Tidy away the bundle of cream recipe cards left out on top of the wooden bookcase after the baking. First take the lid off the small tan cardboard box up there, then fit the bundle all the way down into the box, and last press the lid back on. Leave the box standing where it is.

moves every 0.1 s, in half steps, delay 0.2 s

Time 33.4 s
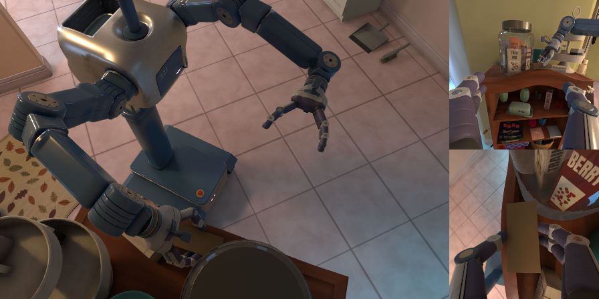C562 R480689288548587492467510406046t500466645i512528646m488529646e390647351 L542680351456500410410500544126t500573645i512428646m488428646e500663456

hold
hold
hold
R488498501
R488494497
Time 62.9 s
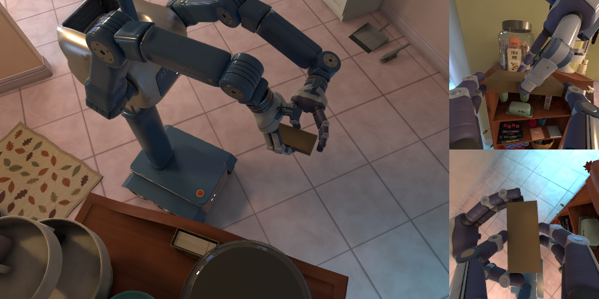C562 R539678348552585489457515411046t500467645i512529647m488530647e431634394 L542680351456500410410500544125t500572645i512429646m488430647e500663456

R452500440499500502500
R438500431496498505500
R428502431495496507500
R419500432494496508500
R418500433494496508500
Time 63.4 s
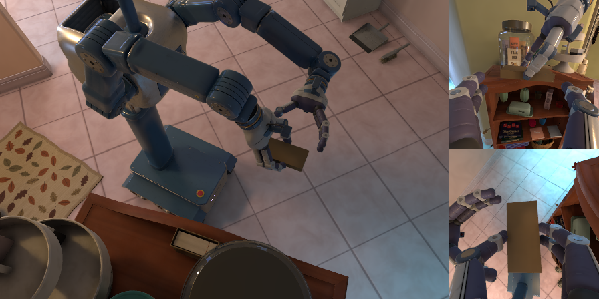C562 R529678334550586489458513410046t500467645i512529647m488530647e423633383 L542681351456500410410500544125t500572646i512429646m488430647e500663456

R416502433493496510500
R416502433493496510500
R414502432493496510500
R416502433493498510500
R416500433493498510500
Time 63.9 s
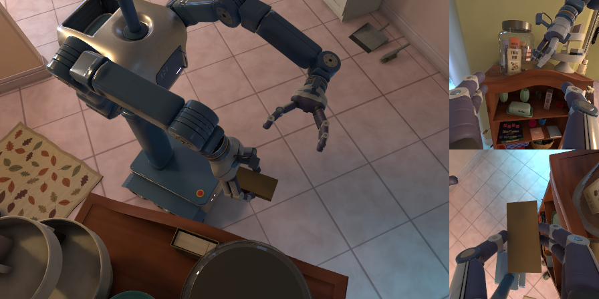C562 R509679316544589487462506408046t500467645i512529647m488530647e410634372 L542680351456500410410500544125t500572646i512429646m488430647e500663456

R416500433493496510500
R419504436494496508500
R424506438495498507500
R436510448496500505500
R449512458
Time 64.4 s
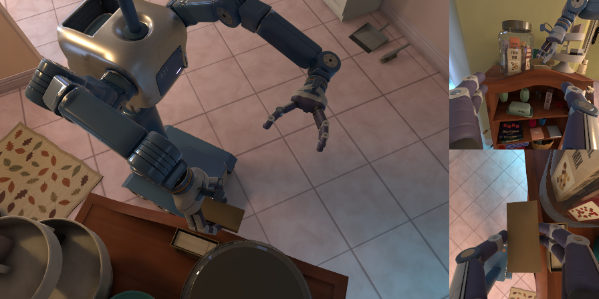C562 R489681299539591485466499406046t500467645i512529647m488530647e399639361 L542681351456500410410500544125t500572646i512429646m488430647e500663456

R462512468
R471510476
R479506489
R485504495
R490500502
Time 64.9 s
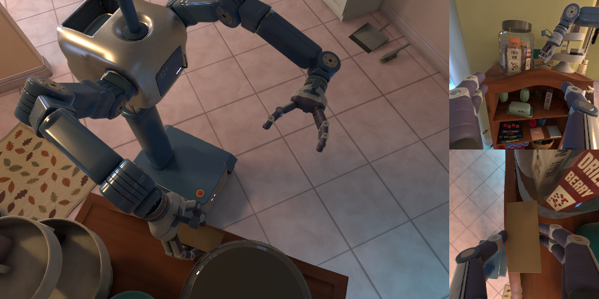C562 R480684288537591484466497406046t500467645i512529647m488530647e395643356 L542681351456500410410500544125t500572646i512429646m488430647e500663456

hold
hold
hold
hold
R494500504
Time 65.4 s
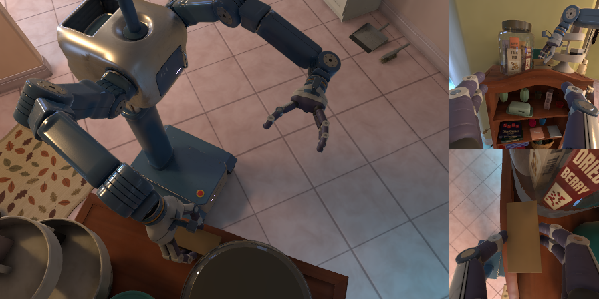C562 R480684288537591483466497406046t500467645i512529647m488530647e395643356 L542680351456500410410500544125t500572646i512429646m488430647e500663456

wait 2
R492498503
hold
R492500503
R494504504499500502500
R494508504
R494510504497500501500
R491510505
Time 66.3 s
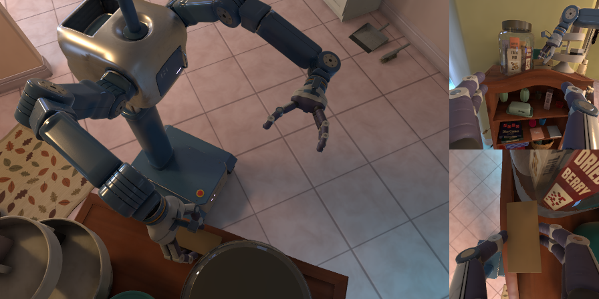C562 R480684288536592483466496406046t500467645i512529647m488530647e395643356 L542680351456500410410500544125t500572646i512429646m488430647e500663456

R488508503
R485504500
R485504500
R487508501503500497500
R488510501506500496500
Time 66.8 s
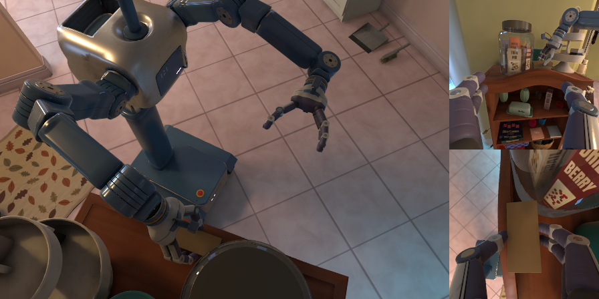C562 R479687288536591482466495406046t500467645i512529647m488530647e394644355 L542680351456500410410500544125t500572646i512429646m488430647e500663456

R488510501507500494500
R488510501508502492500
R488508501509502489500
R489508500511500490500
R489506500510500491500
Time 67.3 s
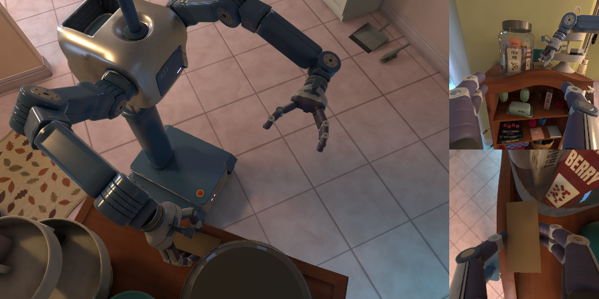C562 R479689287542590487466503406046t500467645i512529647m488530647e391646353 L542681351456500410410500544125t500572646i512429646m488430647e500663456

R490504502507500494500
hold
hold
hold
R492506503
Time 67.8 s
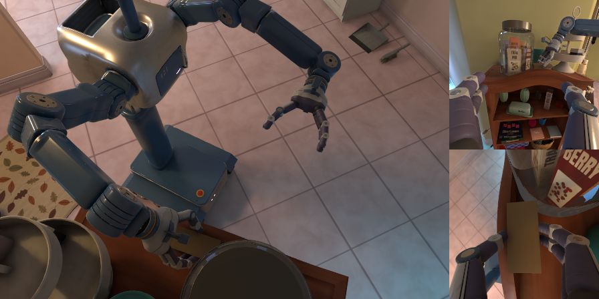C562 R479690287546588492467509406046t500467645i512529647m488530647e389648351 L542681351456500410410500544125t500572646i512429646m488430647e500663456

R492512503
R491514505
R489510504
hold
hold
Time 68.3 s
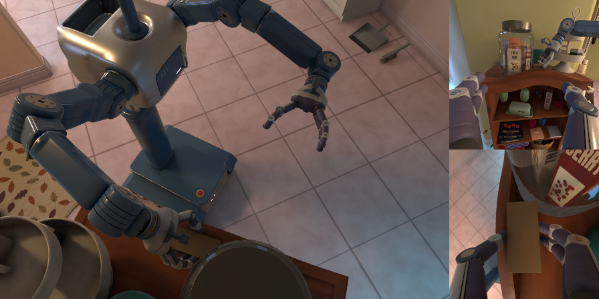C562 R479691287547588492467509406046t500467645i512529647m488530647e388649350 L542680352456500410410500544125t500572646i512429646m488430647e500663456

R490504502
R490500502
hold
hold
hold
Rt500509498i500493498m500493498
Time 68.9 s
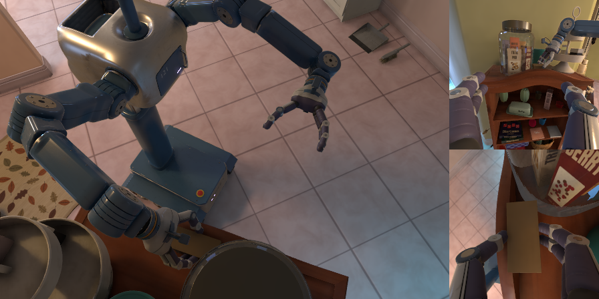C562 R479691287546588492467509406047t500466645i512530646m488531647e389649351 L542680351456500410410500544125t500572646i512429646m488430647e500663456

Rt500499500i500499500m500499500
Rt500498500i500502500m500502500
Rt500496500i500504500m500504500
Rt500491500i500513500m500512500
Rt500490500
Rt500494500i500509500m500508500
Rt500499500i500503500
R491490505
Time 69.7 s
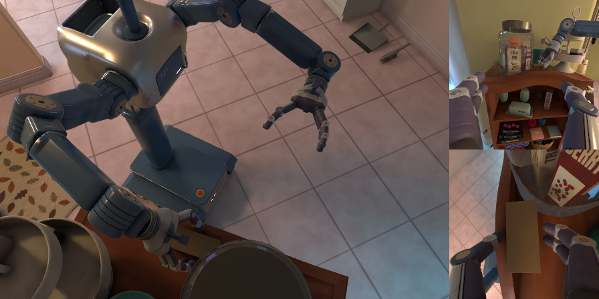C562 R479692287546588492467509406068t500456646i512541647m488541647e389649350 L542681351456500410410500544125t500572646i512429646m488430647e500663456

R491474505
R498460510500502500500
R506458520497504501500
R525460537497508501500
R543464556496510500500
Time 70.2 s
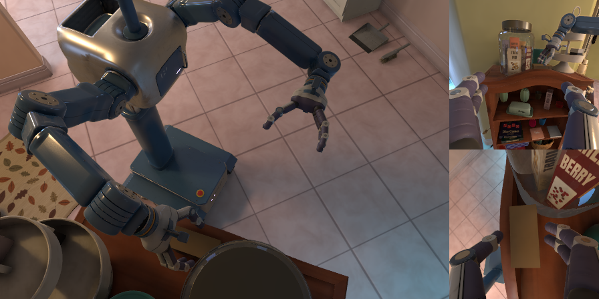C562 R480685288546588491466508406068t500457646i512542647m488542647e391646353 L542680351456500410410500544125t500572646i512429646m488430647e500663456

R558468571493514501500
R563468576491514500500
R559470570494514499500
R549476558496512500500
R535482546496508500500
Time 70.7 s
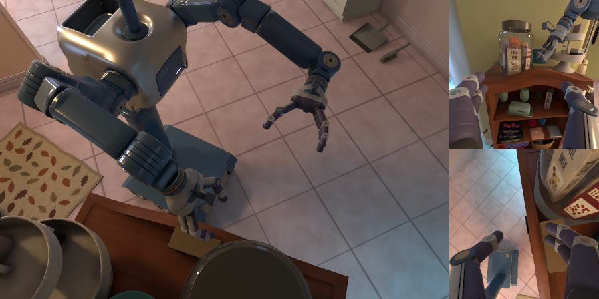C562 R495677303543588481456502410068t500457646i512542647m488542647e400636366 L542680351456500410410500544125t500572646i512429646m488430647e500663456

R521488531498506499500
R509492519
hold
R495496502
R493498501498500499500
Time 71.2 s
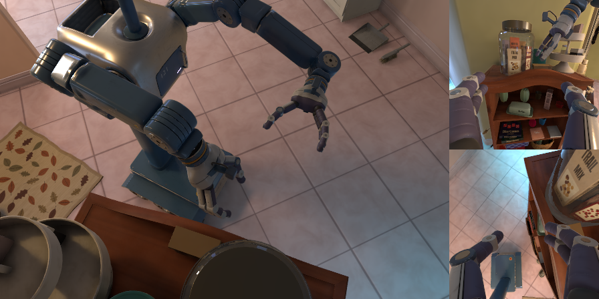C562 R501674310542588477452500412068t500457646i512542647m488542647e406633373 L542680351456500410410500544125t500572646i512429646m488430647e500663456

hold
hold
hold
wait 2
R493498501
R491498500
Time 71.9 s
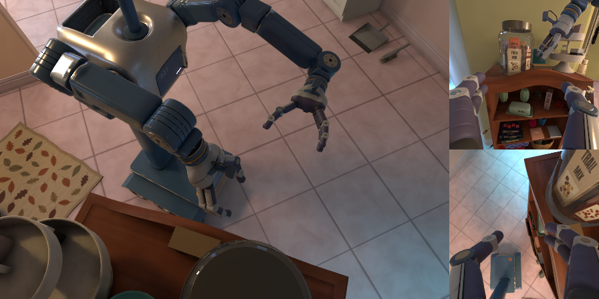C562 R501674310542587477452500412068t500457646i512542647m488542647e406633373 L542680351456500410410500544125t500572646i512429646m488430647e500663456

hold
hold
hold
hold
hold
hold
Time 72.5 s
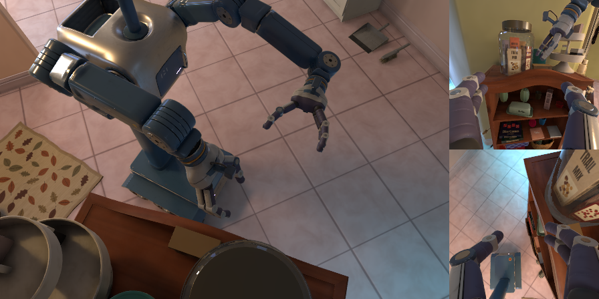C562 R501674310542587477452500412068t500457646i512542647m488542647e405633373 L542680351456500410410500544125t500572646i512429646m488430647e500663456

hold
hold
hold
hold
hold
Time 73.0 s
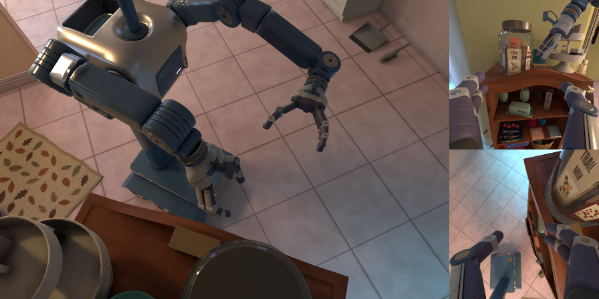C562 R501674310542587477452500412068t500457646i512542647m488542647e405633373 L542680351456500410410500544125t500572646i512429646m488430647e500663456

done
